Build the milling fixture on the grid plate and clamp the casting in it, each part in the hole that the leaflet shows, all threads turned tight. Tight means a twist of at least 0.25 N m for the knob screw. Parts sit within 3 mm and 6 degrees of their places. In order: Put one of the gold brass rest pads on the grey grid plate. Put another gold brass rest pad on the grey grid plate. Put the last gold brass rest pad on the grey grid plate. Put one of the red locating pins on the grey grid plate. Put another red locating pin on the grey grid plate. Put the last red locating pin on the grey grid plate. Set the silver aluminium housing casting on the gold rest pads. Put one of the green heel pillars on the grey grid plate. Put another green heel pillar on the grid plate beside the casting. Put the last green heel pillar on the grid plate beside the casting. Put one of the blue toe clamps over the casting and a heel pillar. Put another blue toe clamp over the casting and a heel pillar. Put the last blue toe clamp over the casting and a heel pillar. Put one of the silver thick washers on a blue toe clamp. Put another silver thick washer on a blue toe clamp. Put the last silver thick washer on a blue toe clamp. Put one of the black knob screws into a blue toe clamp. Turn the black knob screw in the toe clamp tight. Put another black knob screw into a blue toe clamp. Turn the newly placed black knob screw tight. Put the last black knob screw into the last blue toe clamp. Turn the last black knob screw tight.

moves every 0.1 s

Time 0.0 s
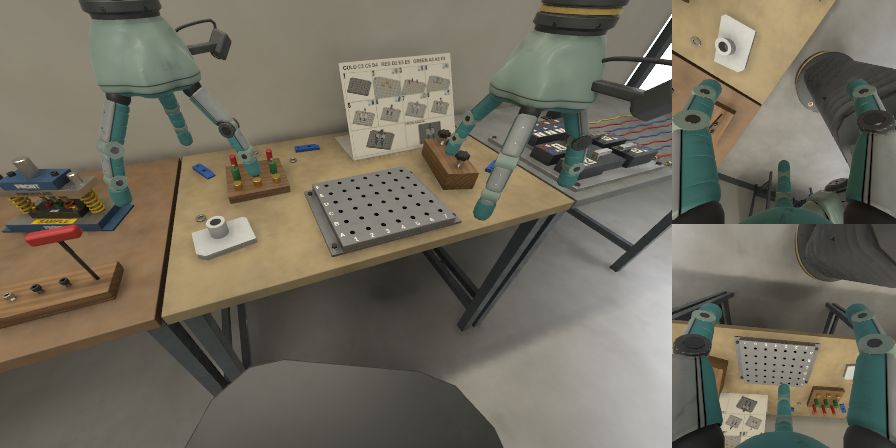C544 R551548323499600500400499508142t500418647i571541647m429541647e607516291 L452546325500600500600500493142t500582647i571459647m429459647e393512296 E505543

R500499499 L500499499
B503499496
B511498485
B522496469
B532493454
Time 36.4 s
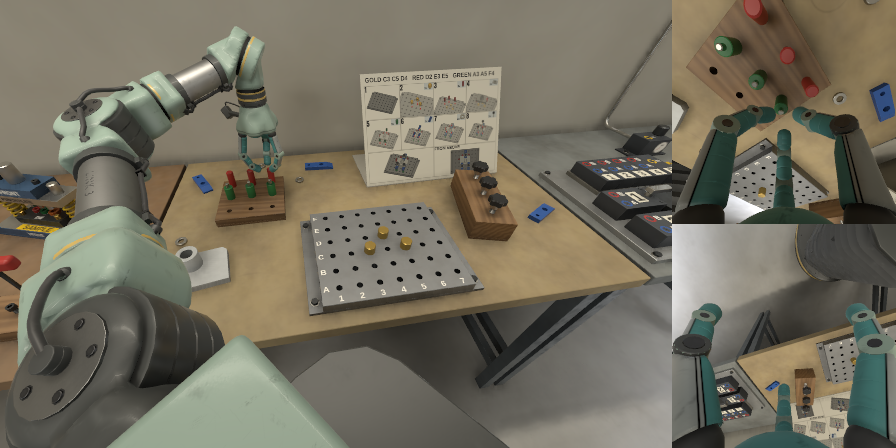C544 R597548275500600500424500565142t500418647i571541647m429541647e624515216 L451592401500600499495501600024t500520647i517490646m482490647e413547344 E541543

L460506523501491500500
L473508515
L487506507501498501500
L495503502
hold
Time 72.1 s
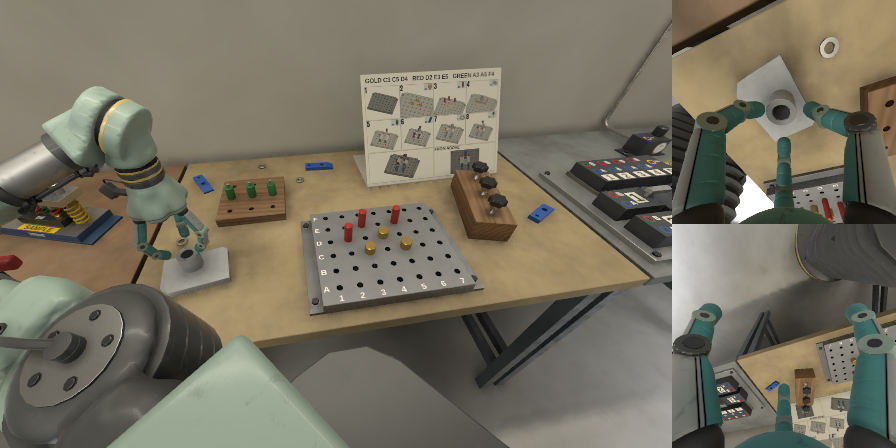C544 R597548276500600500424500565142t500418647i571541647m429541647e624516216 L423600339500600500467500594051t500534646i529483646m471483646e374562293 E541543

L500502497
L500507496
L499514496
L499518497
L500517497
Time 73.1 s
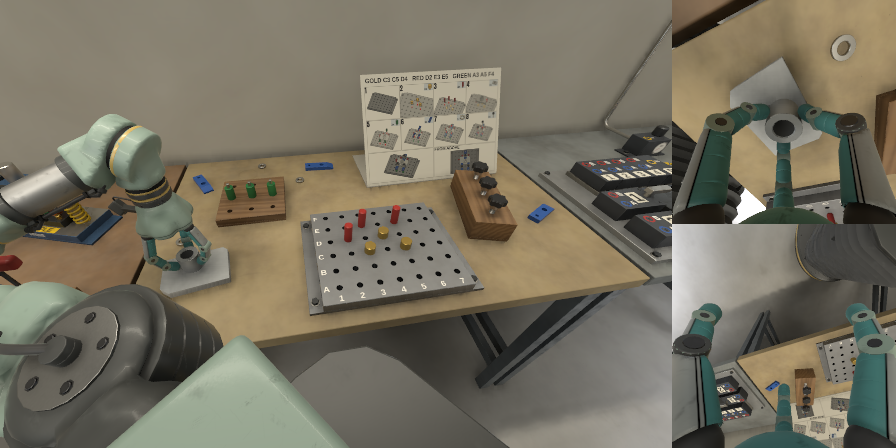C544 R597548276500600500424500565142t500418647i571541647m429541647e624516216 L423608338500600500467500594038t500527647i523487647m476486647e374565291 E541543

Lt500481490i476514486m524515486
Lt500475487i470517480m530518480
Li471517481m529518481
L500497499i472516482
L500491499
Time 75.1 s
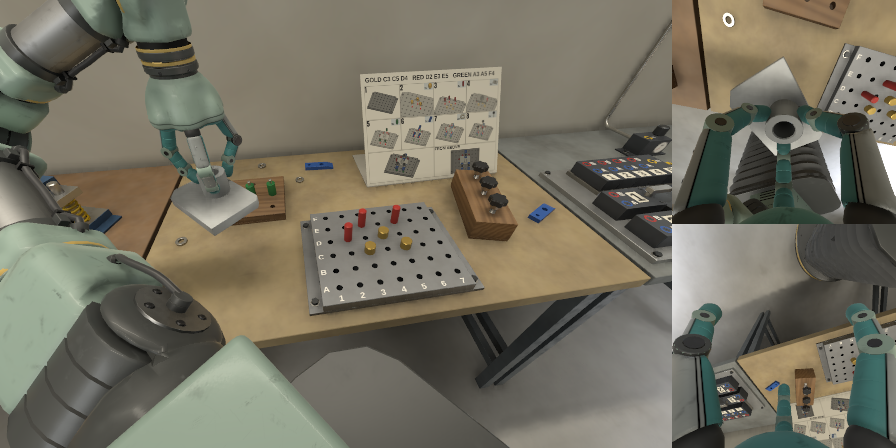C544 R597548275500600500424500565142t500418647i571541647m429541647e624515216 L450561341500600499562501579035t500525645i521488645m477487645e391536321 E541543

L523482501501518500500e515468505
L532479501501524500500e520454502
L542476502500529499500e528447503
L551474503500534499500
L557475504500538499500m528519481
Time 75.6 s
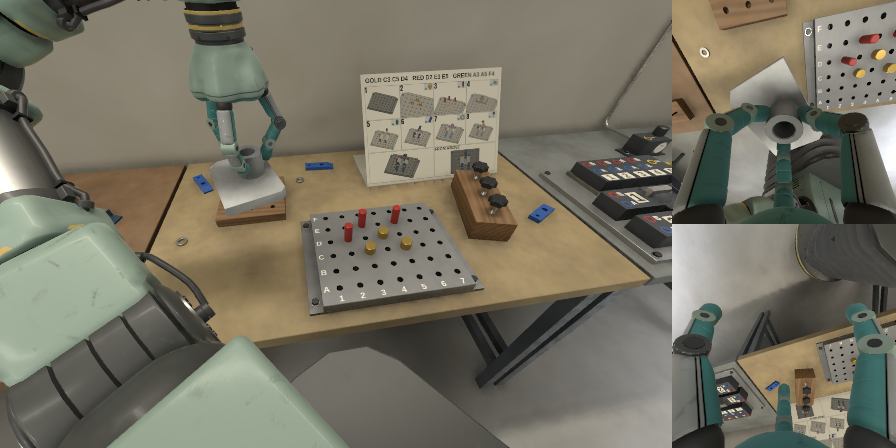C544 R597548275500600500424500565142t500418647i571541647m429541647e624516216 L468553343499600500589501545035t500525645i521488645m477486645e401517323 E541543

L561476504500540499500
L562479504500540499500
L563484504500540499500
L563489504500540499500e558476514
L563497504500541499500
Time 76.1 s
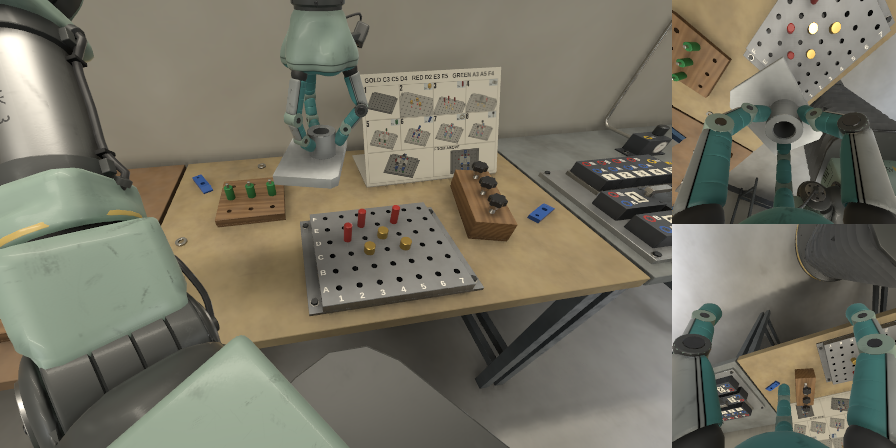C544 R597548275500600500424500565142t500418647i571541647m429541647e624515216 L496547345499600499598501482035t500525645i521487645m477487645e426498328 E541543

L561505505500541499500
L557517505501541499500
L552528504501540499500
L543539503501540499500
L534547502500540499500e535522523
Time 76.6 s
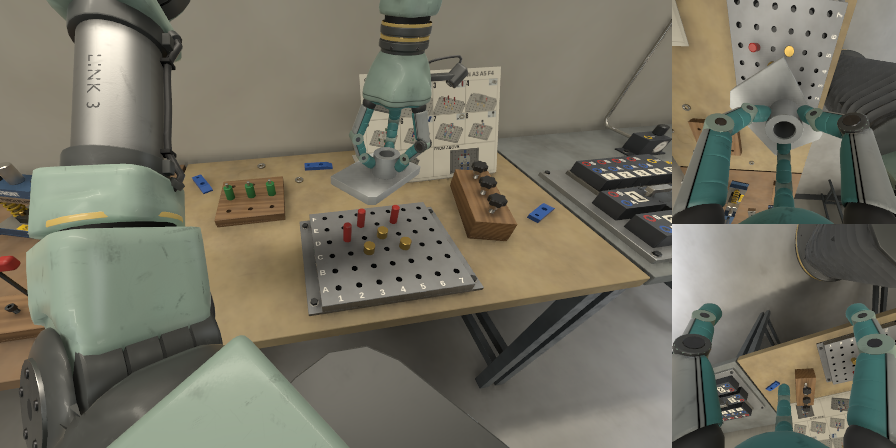C544 R597548275499600500424499565142t500418647i571541647m429541647e623515216 L521560348499600500567500426035t500525645i521487645m477487645e449498336 E541543

L524553502500540499500e526528524
L517557502501539499500
L510556501501534499500
L505552500501526500500
L502539499501515500500
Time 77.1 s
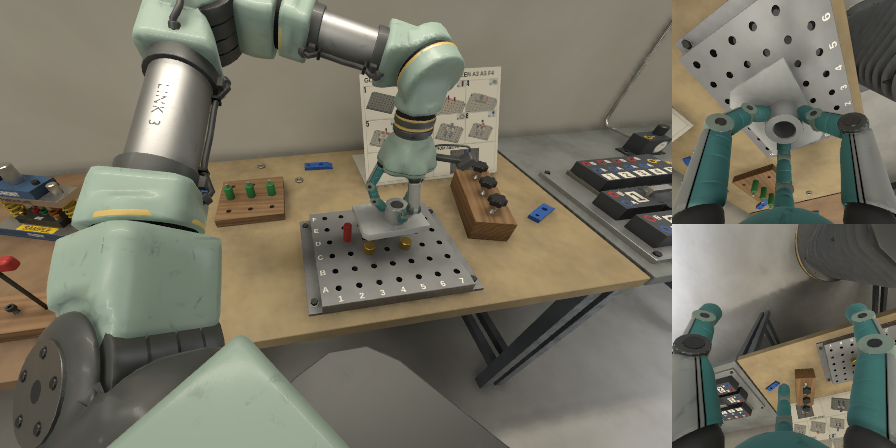C544 R597548275499600500424500565142t500418647i571541647m429541647e624515216 L527587349499600500520500402035t500525645i521488645m477487645e458510346 E541543

L500525498500507500500
L500511499m528520481
hold
hold
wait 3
L499497499501500500500
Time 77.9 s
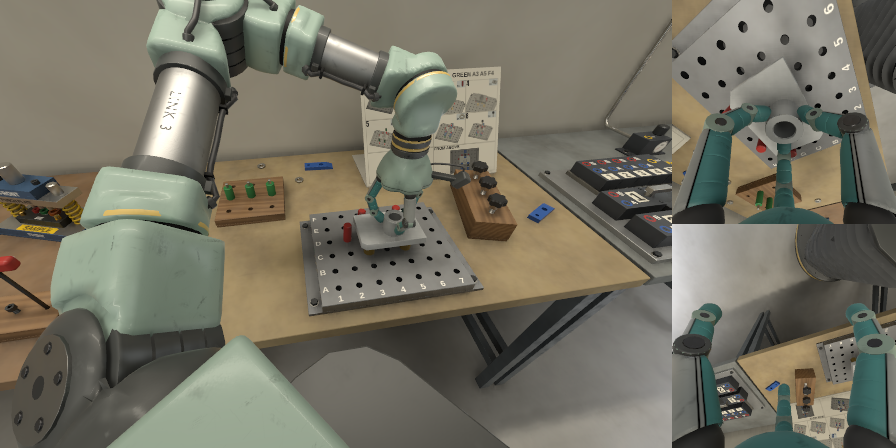C544 R597548275499600500424499565142t500418647i571541647m429541647e624515216 L528592349500600499516499401035t500525645i521487645m477487645e460513348 E541543

hold
hold
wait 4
L499498499
L498500499i473517482e502506503
L498502500
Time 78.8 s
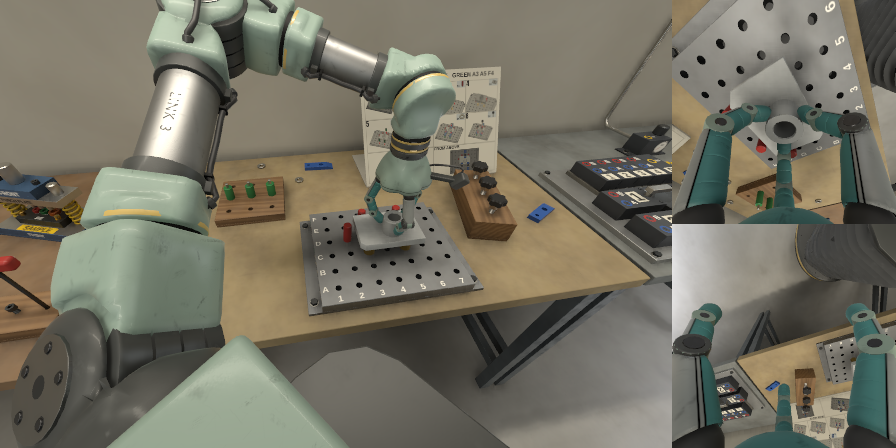C544 R597548275499600500424499565142t500418647i571541647m429541647e624515216 L527593349500600500516500401035t500525645i521488645m477487645e459514348 E541543

L497503500501499500500
L497502501502499501500
L497502500
L498502500
L498501500
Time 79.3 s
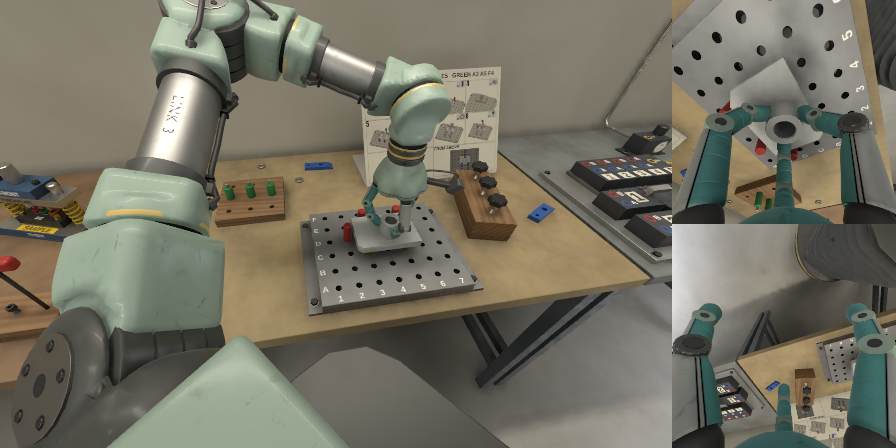C544 R597548275499600500424499565142t500418647i571541647m429541647e624515216 L526595350499600501517501401035t500525645i521488645m477487645e459515349 E541543

L498501500
L498502500t500480491i477515486m525518484
Lt500492497i490507495m511508495
Lt500501500i500499500m499500500
Lt500502500i501499500m498499500
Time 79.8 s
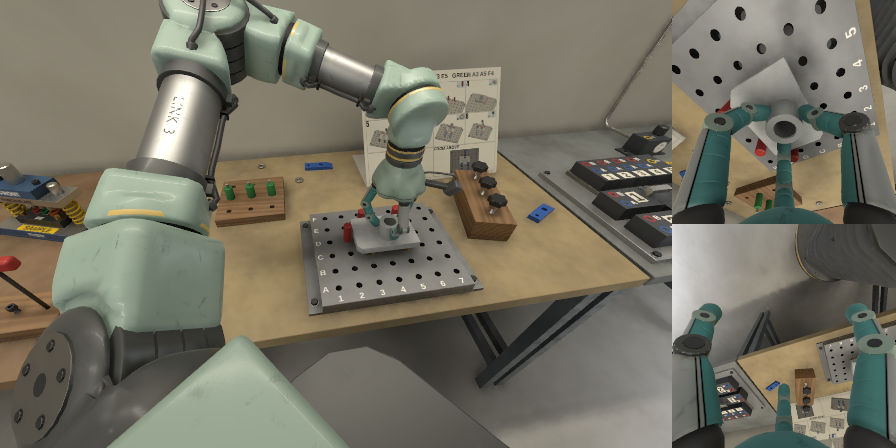C544 R597548275499600500424499565142t500418647i571541647m429541647e624516216 L526596350499600501517502401037t500527646i522487646m477487646e459516349 E541543

Lt500502500i502498500m498499500
Lt500502500i502499500m498499500
Lt500502500
hold
Lt500502500i503499500m499499500
L499493499i503498501m498499501
L499485499t500499501i499500501m501500501
L496469501500496499500t500491501i497501501m503502501
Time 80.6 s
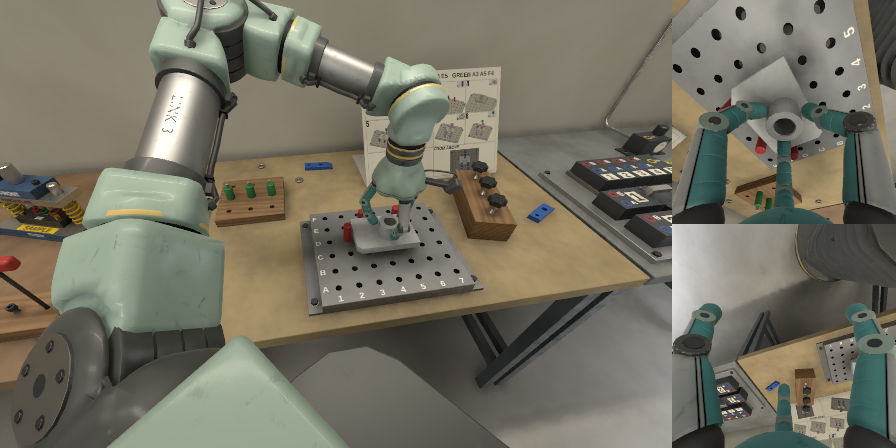C544 R597548275499600500424499565142t500418647i571541647m429541647e624516216 L526595350499600501517502401046t500531646i527485646m473484647e459515348 E541543

L491456505500490499500i496502500m504502500
L478452513500481499500t500495500i496503500m505503500
L465458522500473500500t500498500i496503500m505503500e467489490
L454472530500467500500t500498499i498501499m502501499e460500494
L449487534500466500500t500493498i493504497m507504497e459508496
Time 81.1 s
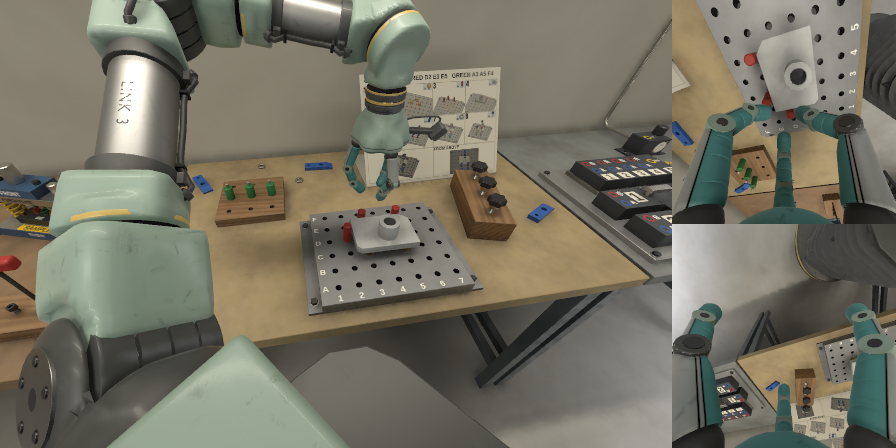C544 R597548275499600500424499565142t500418647i571541647m429541647e624516216 L515576358500600501547501412032t500523647i521488647m479488647e446509344 E541543

L446500536500466500500t500499499i498501499m502501499e460514498
L446507535500466500500t500497499i494503498m506504498
L446512535500465500500t500504502i501499502m499499502
L447515534500466500500
L448517534500466500500t500503501e471523499
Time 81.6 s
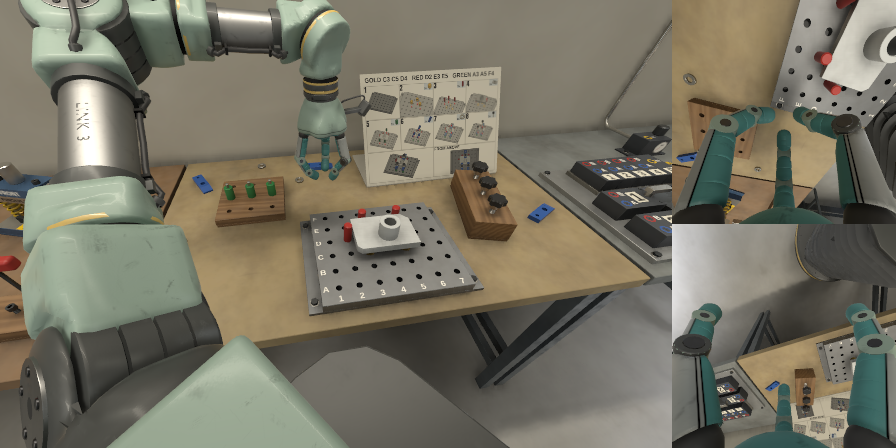C544 R597548275499600500424499565142t500418647i571541647m429541647e624516216 L492579373500600500584500446025t500521646i517490646m483490646e427516342 E541543

L448518534500466501500e474524499
L448518534501466501500i501500500
L448518533501466501500
L451518532501467500500
L454519530500468500500
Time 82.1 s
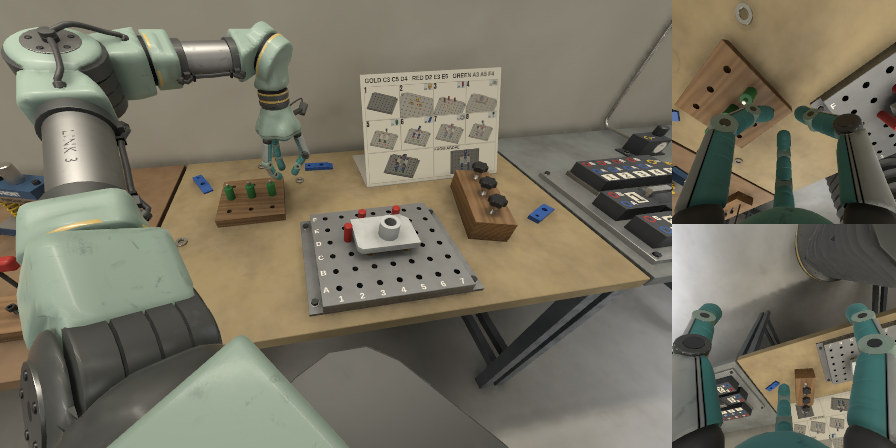C544 R597548275500600500424500565142t500418647i571541647m429541647e624516216 L465589390500600500600500504029t500523647i519489647m481489647e415527340 E541543

L465518523500476500500
L477515514500485501500
L490509505
hold
L500499499501500500500
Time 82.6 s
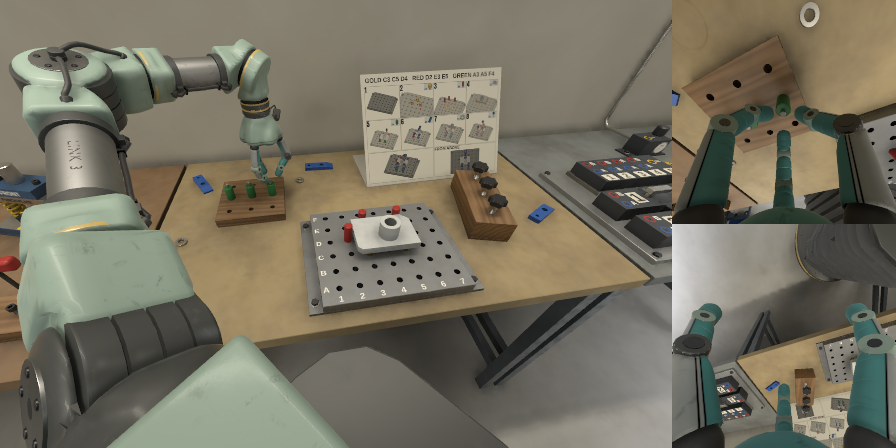C544 R597548275500600500424500565142t500418647i571541647m429541647e624516216 L455596397500600499596500527029t500523647i520489647m481489647e413531340 E541543

hold
hold
hold
hold
L499503498e501505502
L499509498e500508502
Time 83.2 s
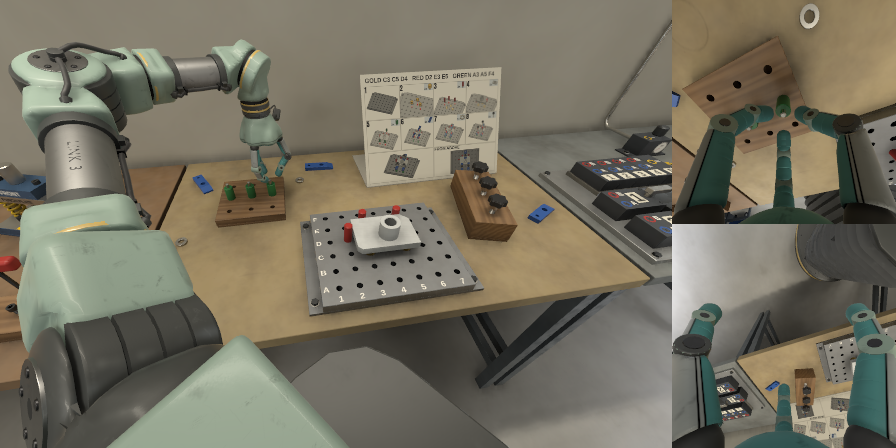C544 R597548275500600500424500565142t500418647i571541647m429541647e624516216 L455596397500600500596500527029t500523647i520489647m481489647e413532340 E541543

L498518497
L499522498
L500520498
L500514498t500496500i496502500m504503500
L500506499t500495500
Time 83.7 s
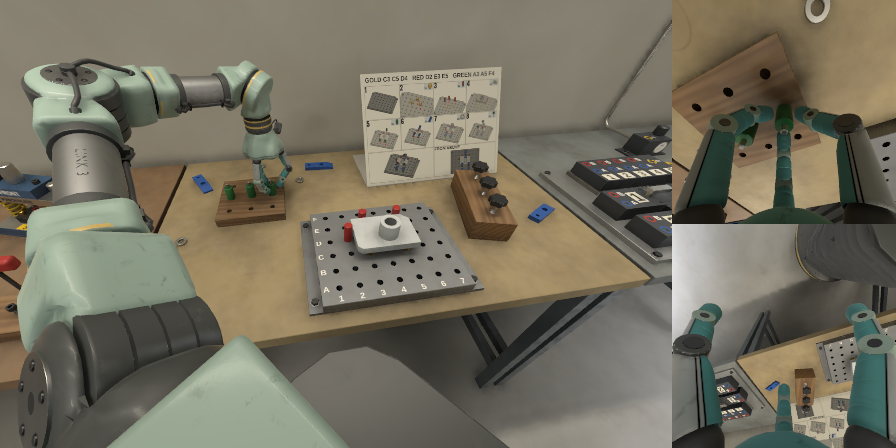C544 R597548275500600500424500565142t500418647i571541647m429541647e624516216 L455605397500600500596500527027t500522647i519489647m482489647e412536341 E541543

L500502498t500495500i495502500m504503500
Lt500498499i496502498m504502498
Lt500494497i491505496m509505495
Lt500490495i487508493m514508492
L500498499t500489495i487508492m514508492
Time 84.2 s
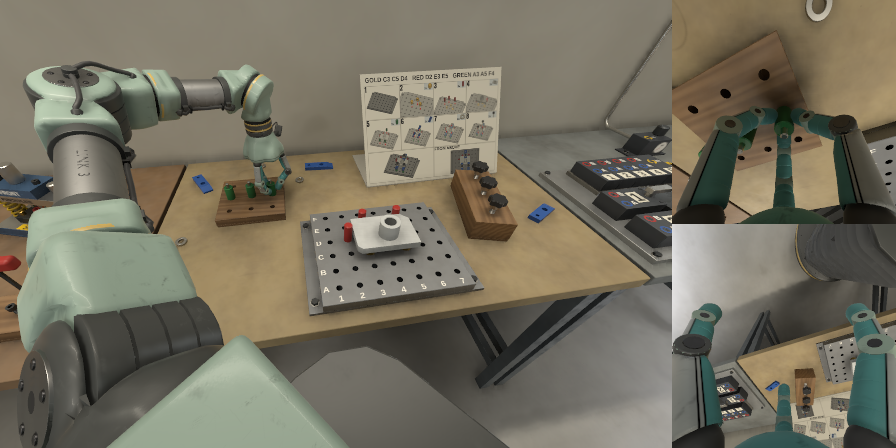C544 R597548275500600500424500565142t500418647i571541647m429541647e624516216 L455606397500600500596500527017t500517646i514492646m486492646e412537341 E541543

Lt500488495i485508492m515509492
L500497499
L500493498i486508492
L500486498t500489495
L501476498t500490495i488508493m514508492
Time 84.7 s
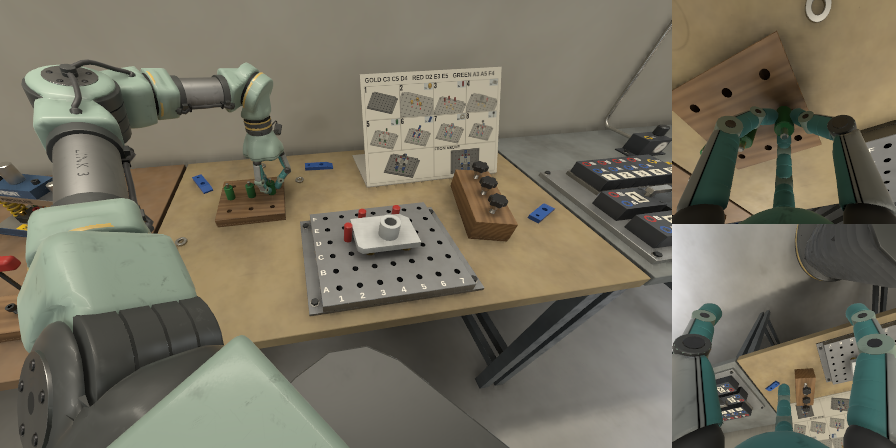C544 R597548275500600500424500565142t500418647i571541647m429541647e624516216 L455605397500600500596500527016t500517646i514492646m486492646e412536341 E541543

L504468497m513508493
L515460494500499500500t500491496i489507494m512507493
L527458490500498500500e517478503
L541463485500498500500e523478506
L549473482500498500500
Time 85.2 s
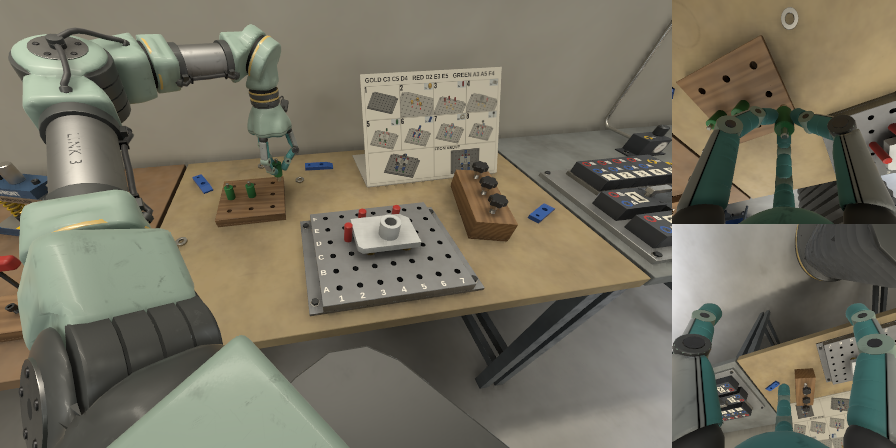C544 R597548275500600500424500565142t500418647i571541647m429541647e624516216 L464589395500600500596500529017t500517646i514492646m486492646e417527341 E541543

L554484481500498500500
L556491481500497500500
L557497480i489506495m511507494
L557500480500498500500e540493512
L557503480500498500500
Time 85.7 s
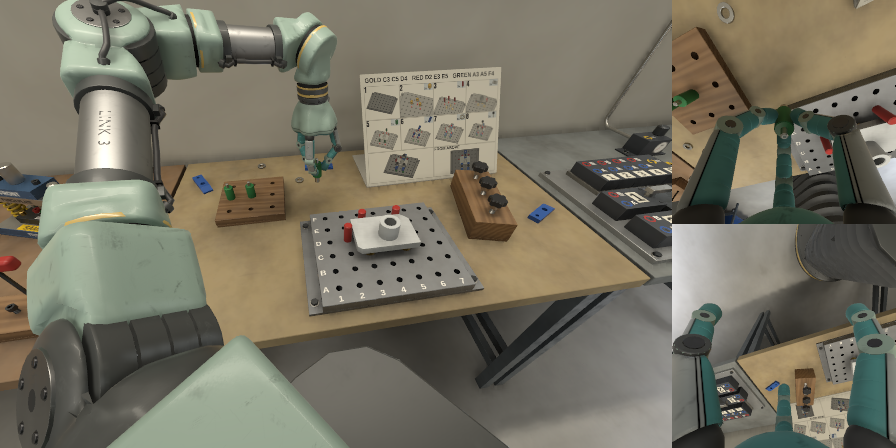C544 R597548275500600500424500565142t500418647i571541647m429541647e624516216 L487585387500600500595500532017t500517646i514492646m486492646e432520346 E541543

L557505480500497499500t500492496
L556509480500497499500i490506494m510507494
L554513481500497499500
L547520484m510507495e541509510
L537525487500498499500
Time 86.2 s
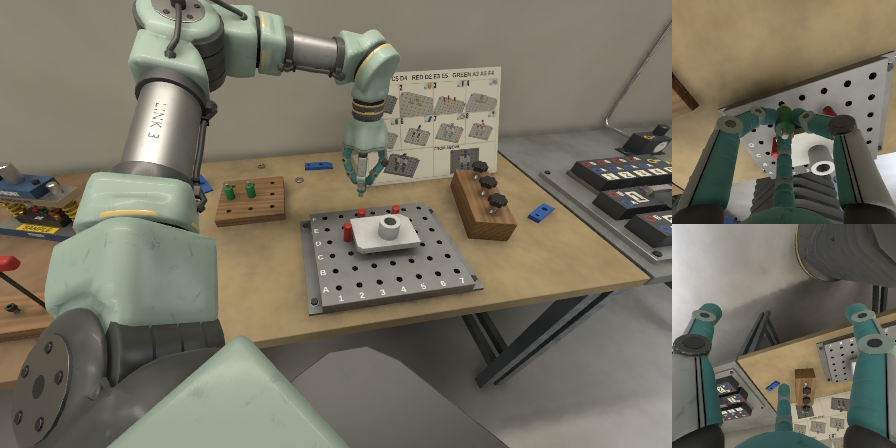C544 R597548275500600500424500565142t500418647i571541647m429541647e624515216 L515591379499600500593501536017t500517646i514492646m486493646e452519350 E541543

L522525492t500490495i489507494m512507493
L509519496
L502509498
Li488507493m513508493
hold
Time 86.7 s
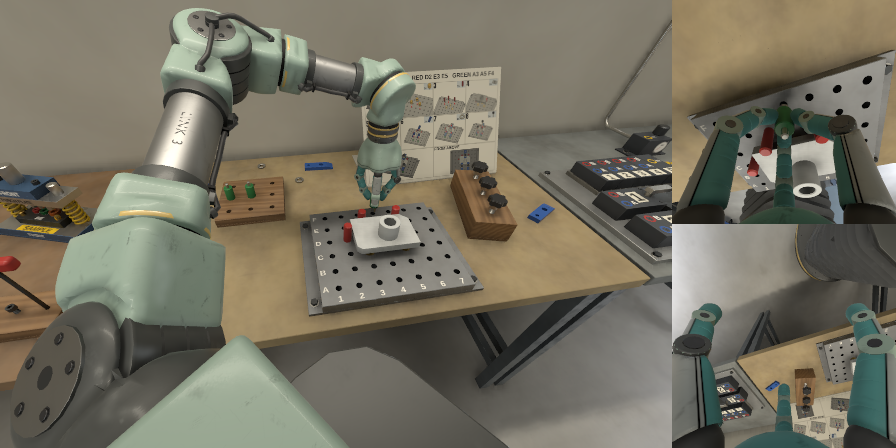C544 R597548275500600500424500565142t500418647i571541647m429541647e624516216 L521600377500600500593500537017t500517646i514492646m486492646e457524352 E541543

Lt500489495
L499499499
hold
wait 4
L499499499
L499501499500500499500
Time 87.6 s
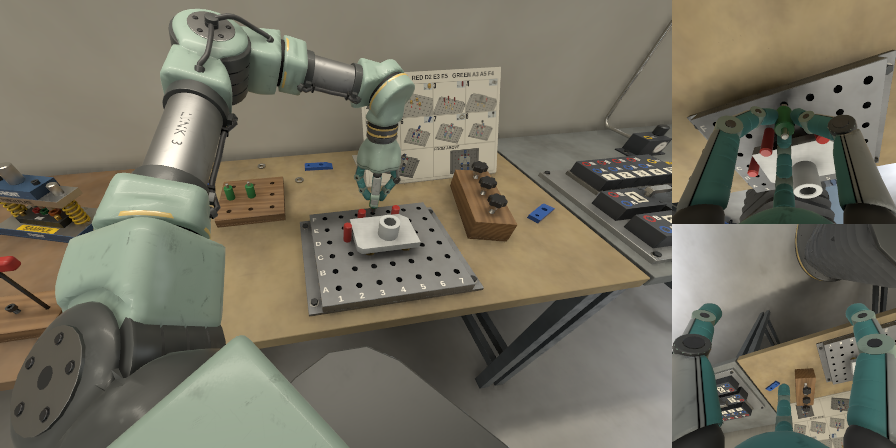C544 R597548275499600500424499565142t500418647i571541647m429541647e624516216 L521600377500600500593500537016t500517646i514492646m486492646e456524352 E541543

L499503499
L499504499
L499505499
L499505499
L500505499
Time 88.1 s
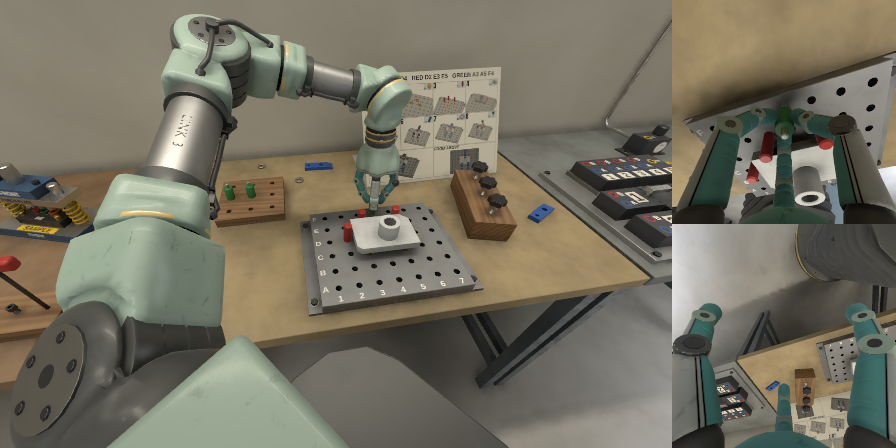C544 R597548275499600500424499565142t500418647i571541647m429541647e624516216 L521602377501600500593499537016t500517646i514492646m486492646e456525353 E541543

L500505499
L500505499
L499505499
L499504499t500493497i493505496m508505496
Lt500499500i499501500m501501500
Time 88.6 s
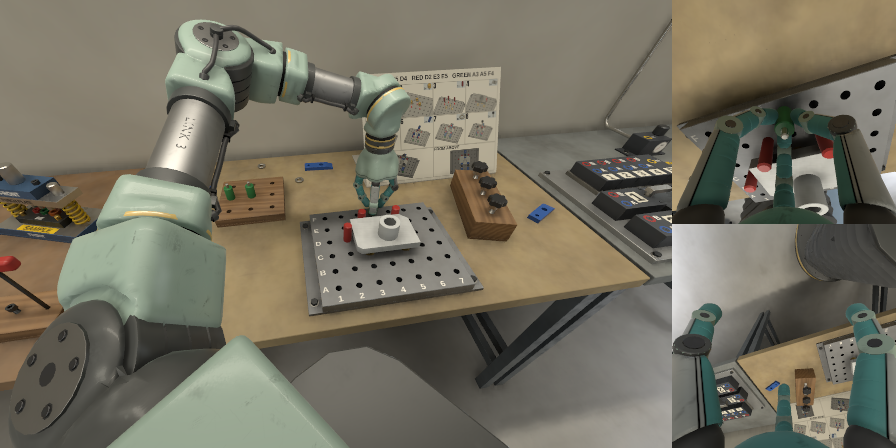C544 R597548275499600500424499565142t500418647i571541647m429541647e624516216 L521606377501600500593499537017t500517646i514492646m486492646e456527353 E541543

Lt500501500i501499500m499499500
Lt500503500i502499500m498499500
Lt500503500i503499500m498499500
L500499499i502499500
hold
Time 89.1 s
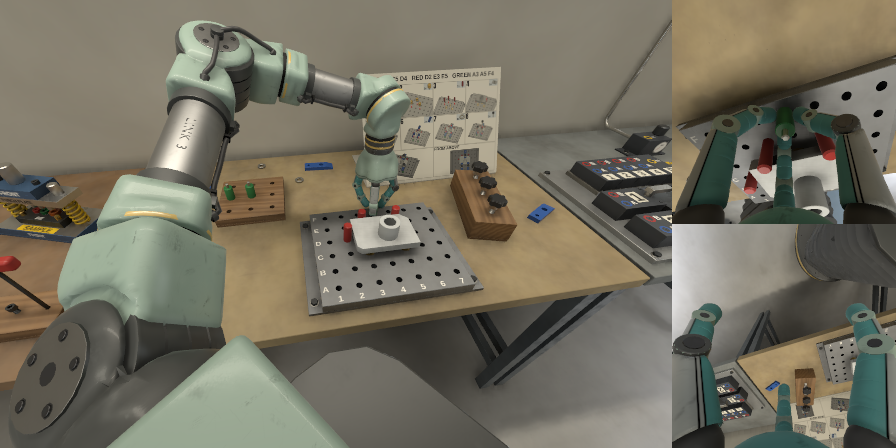C544 R597548275499600500424500565142t500418647i571541647m429541647e624516216 L521606377501600500593499537024t500521646i517490646m483491647e456527353 E541543

hold
L500491498i501499500m498499500
L499482499t500501500i502499500m498498500
L495467500e497487495
L489456501e492483493
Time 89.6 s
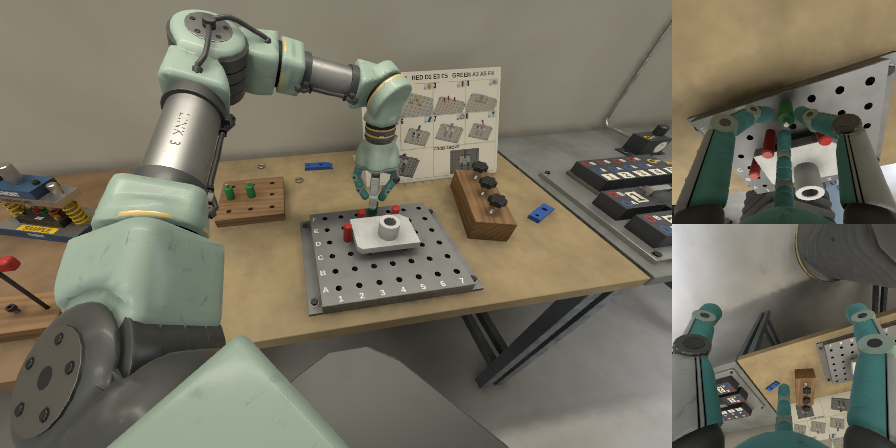C544 R597548275499600500424499565142t500418647i571541647m429541647e624515216 L520598377501600500593499537027t500522646i519489646m481489647e455524352 E541543

L476451504m499499500e482482491
L463455507
L451467510i500499501
L443480512
L439492513500500501500
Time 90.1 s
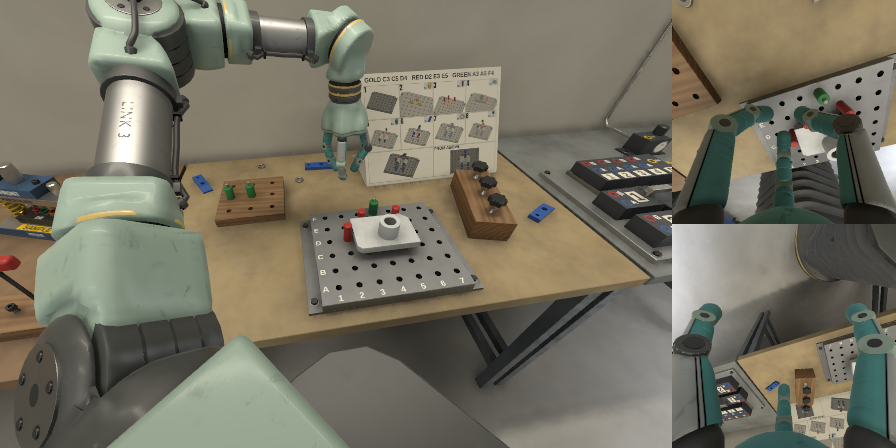C544 R597548275499600500424499565142t500418647i571541647m429541647e624515216 L500582382502600500593499537028t500522646i519488647m481489647e440517347 E541543

L438500513e458511492
L439505513e460516493
L440509514e462518492
L440510514e465519491
L439511513
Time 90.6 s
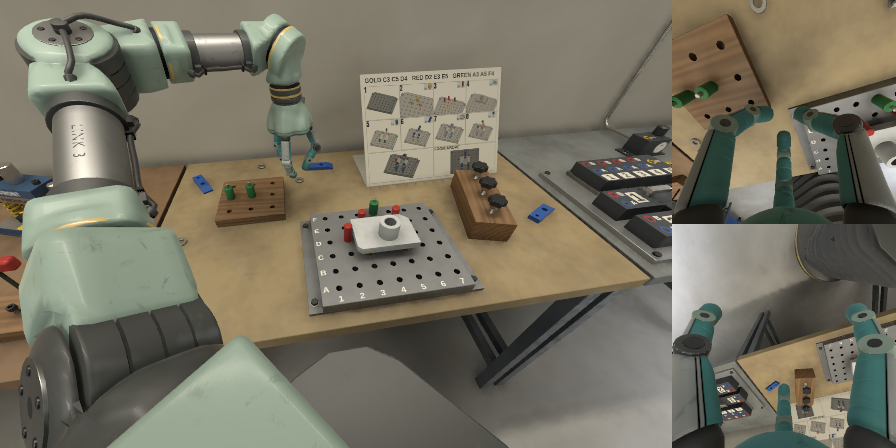C544 R597548275499600500424500565142t500418647i571541647m429541647e624516216 L475586387501600499593499537028t500522646i519488647m481489647e420525342 E541543

L439511512
L440512512
L444513512
L449514511
L463513507501500502500
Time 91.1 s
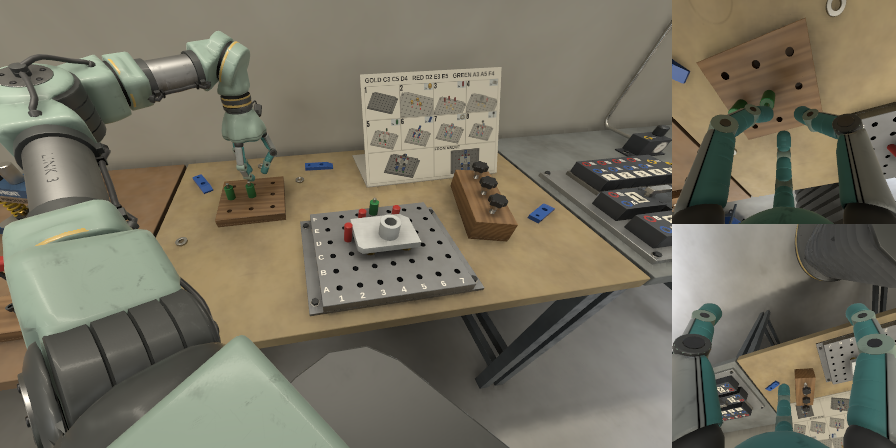C544 R597548275500600500424500565142t500418647i571541647m429541647e624516216 L446593394501600500593499537028t500522646i519488647m481489647e406535336 E541543

L477511504
L490506501t500501500
L496502499
L499499498500500500500e502503503
hold
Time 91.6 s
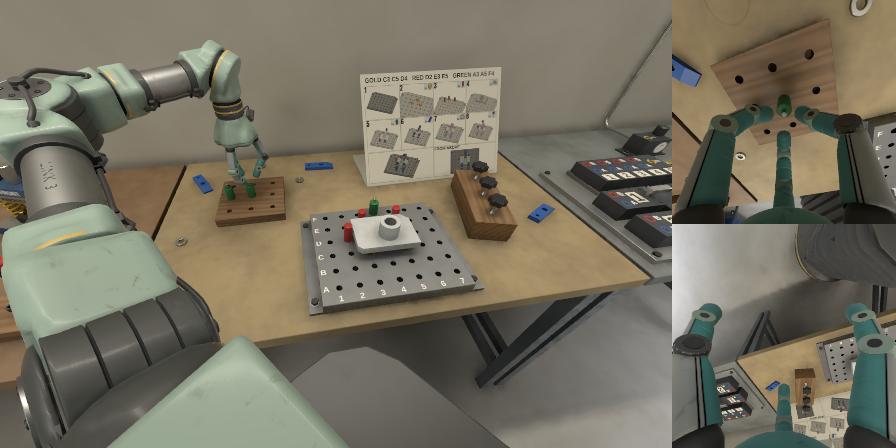C544 R597548275499600500424499565142t500418647i571541647m429541647e624516216 L441596395500600500593500537029t500523646i519488647m481489647e403538335 E541543

hold
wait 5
L500497498
hold
hold
hold
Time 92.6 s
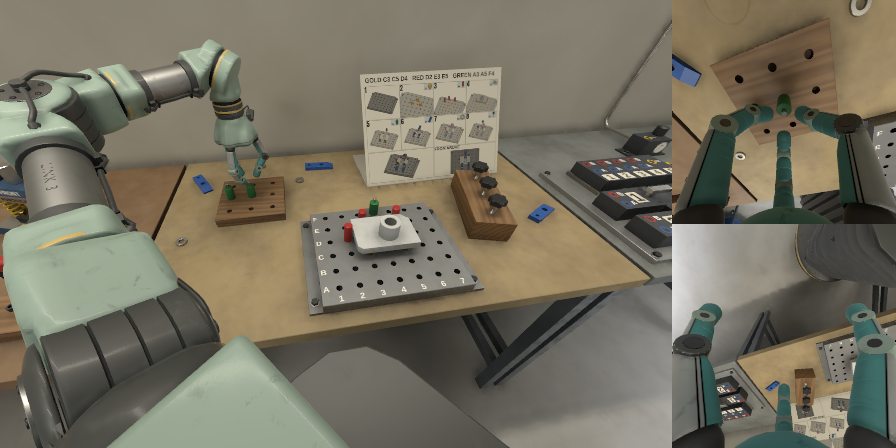C544 R597548275500600500424500565142t500418647i571541647m429541647e624516216 L442596395500600500593500537029t500523646i519488647m481489647e403539335 E541543

L500503497
L500509497
L500518497
L500522497
L500520497
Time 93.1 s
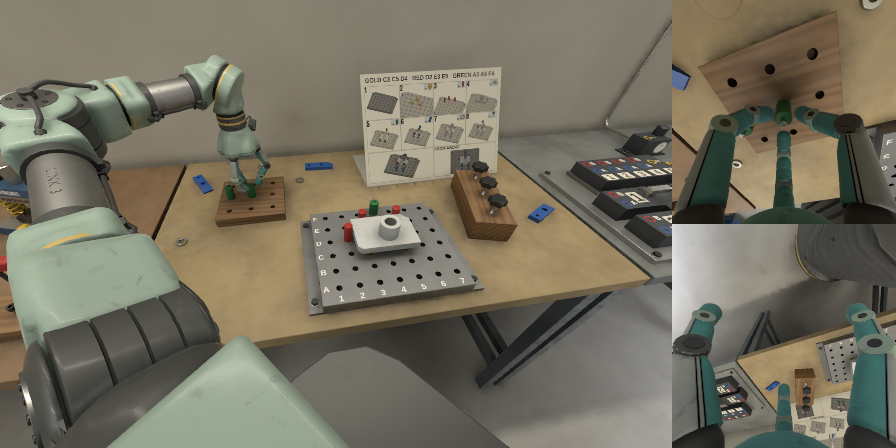C544 R597548275500600500424500565142t500418647i571541647m429541647e624516216 L442603394500600500593500537029t500523646i519488647m481489647e403541335 E541543

L500513498t500496500i496503500m503502500
L500506498i495503500m504503500
L500502498t500496500
L499500498t500499500i498502499m501501499
Lt500496498i492505496m506503497
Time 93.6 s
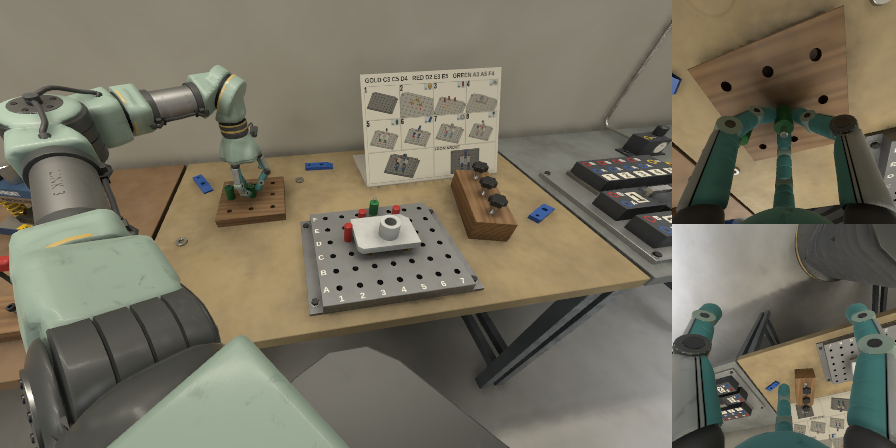C544 R597548275500600500424500565142t500418647i571541647m429541647e624516216 L442606394500600500593500537021t500519646i516491647m484491646e403543335 E541543

Lt500492496i487508493m511506494
Lt500496498i493504496m506503497
L500498498t500495497i491505495m507504496
L500497498t500492497i489507494m509505495
L500492498
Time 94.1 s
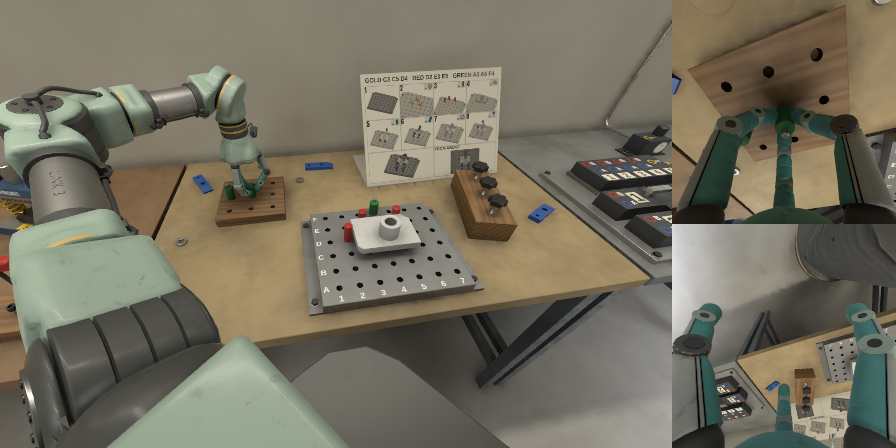C544 R597548275500600500424500565142t500418647i571541647m429541647e624516216 L442606394500600500593500537017t500518645i514492646m486492645e403543335 E541543

L500485498t500492497
L501474497
L504463495
L513453489t500492496i488507493m510506495
L523450483t500490495i486508492m512507493e509474500
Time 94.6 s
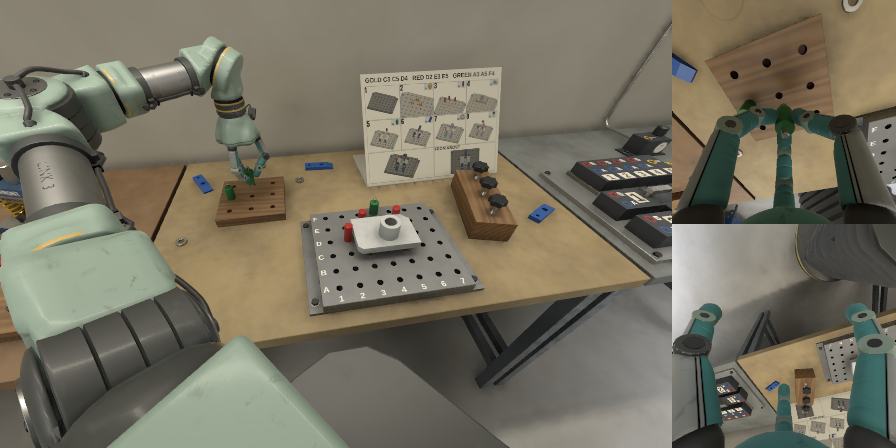C544 R597548275500600500424500565142t500418647i571541647m429541647e624516216 L445592392500600500593500537017t500517646i514492646m486493645e403538335 E541543

L534455475t500489494i484509491m514508492e511475501
L542464469t500488494i484510490m515508491e513477503
L547473465e515478504
L550480464e519479506
L551488463e522481508
